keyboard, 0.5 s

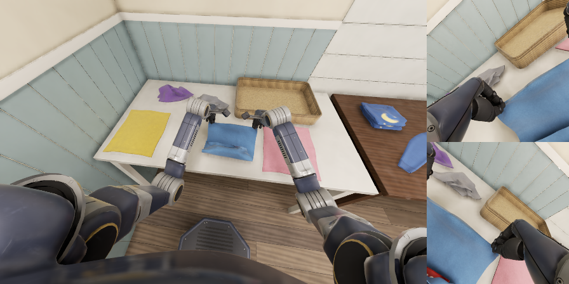R 212 550 481, -2 100 8, 10 -8 99, 0, tips 14 45 125, 22 50 126, 4 50 127, -13 47 122, -28 49 110. L -7 550 520, 6 100 7, -21 8 -97, 0, tips 14 -42 124, 22 -45 124, 4 -51 126, -13 -47 122, -28 -49 109. Base. Head 8 55. Camera 662, 0 82 57, 100 0 0

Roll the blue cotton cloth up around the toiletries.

R> a6 r18 s30 i3 L> a5 r19 s33 i3 l1
